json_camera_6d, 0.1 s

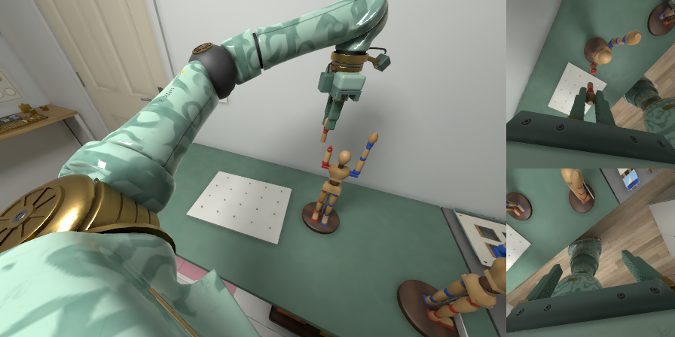R 336 141 119, 0 76 65, 67 48 -57, 110. L 194 -118 458, -1 77 64, -4 64 -77, 17. Base. Head 48 40. Camera 587, 0 -76 -64
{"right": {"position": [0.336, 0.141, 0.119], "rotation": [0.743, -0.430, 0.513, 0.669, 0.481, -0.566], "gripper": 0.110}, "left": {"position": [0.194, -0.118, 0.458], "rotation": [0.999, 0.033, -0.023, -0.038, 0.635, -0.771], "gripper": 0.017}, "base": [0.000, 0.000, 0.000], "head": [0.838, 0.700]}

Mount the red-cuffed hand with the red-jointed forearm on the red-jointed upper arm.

{"right": {"position": [0.336, 0.141, 0.119], "rotation": [0.743, -0.429, 0.513, 0.669, 0.482, -0.565], "gripper": 0.110}, "left": {"position": [0.215, -0.129, 0.445], "rotation": [0.999, 0.031, -0.025, -0.039, 0.638, -0.769], "gripper": 0.000}, "base": [0.000, 0.000, 0.000], "head": [0.838, 0.700]}
